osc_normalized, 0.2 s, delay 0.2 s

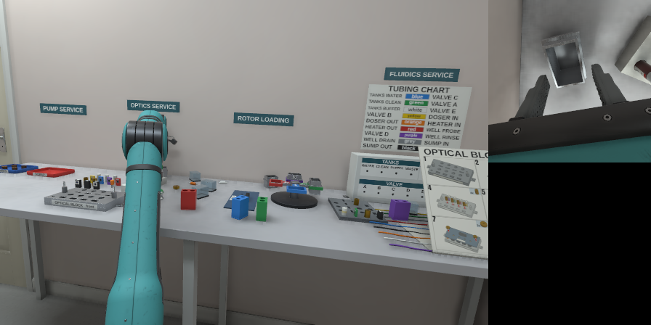R 954 131 60, 0 0 -100, -98 -19 0, 60. Base. Camera -320 -126 312, 97 -15 -17, -14 -99 5

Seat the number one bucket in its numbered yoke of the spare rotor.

[0.000, 0.000, 0.000, 0.000, 0.000, 0.000, -0.09, 0.000, 0.000, 0.000]
